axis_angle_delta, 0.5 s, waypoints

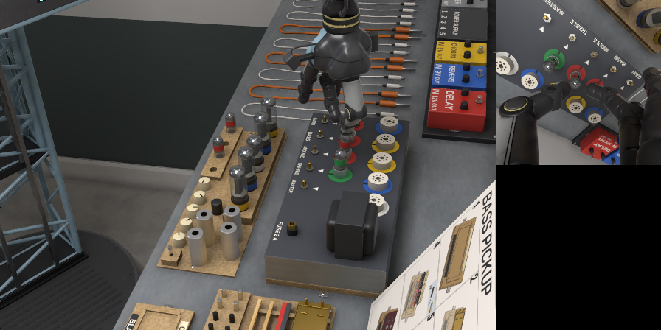R 764 351 135, 0 0 -100, -91 41 0, 20, tips 0 -23 174, 30 100 175, 0 21 177, -30 96 176. Camera 1507 -495 867, -62 52 -59, 68 73 -7

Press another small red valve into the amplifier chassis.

position: -16.3 -8.0 -0.6; rotation: -0.01 0.01 -1.00 25.9; gripper: 2.9; thumb: 0.0 -0.4 0.1; index: 0.0 2.5 -1.8; middle: 0.0 0.5 0.1; ring: 0.0 2.9 -1.9
